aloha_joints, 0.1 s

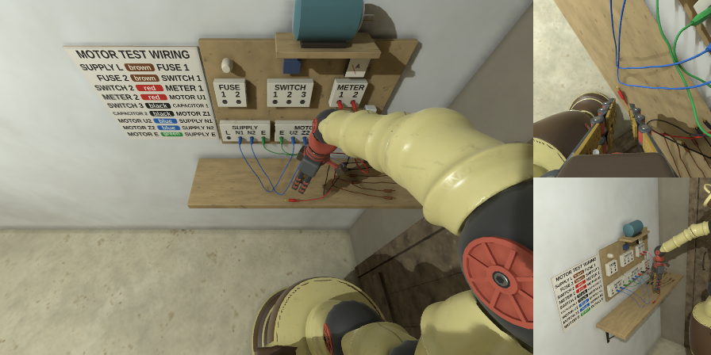R joints -3 -15 29 111 8 50 -59, 456 51 139, 10 11 -99, 84 -54 2, 25. Torso joints 122. Base. Camera 47 188 744, 59 -3 -81, -4 -100 0
[-0.051, -0.267, 0.505, 1.939, 0.135, 0.864, -1.032, 0.19, 0.122, 0.000, 0.000, 0.000]

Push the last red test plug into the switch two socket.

[-0.025, -0.238, 0.521, 1.945, 0.149, 0.847, -1.242, 0.19, 0.122, 0.000, 0.000, 0.000]
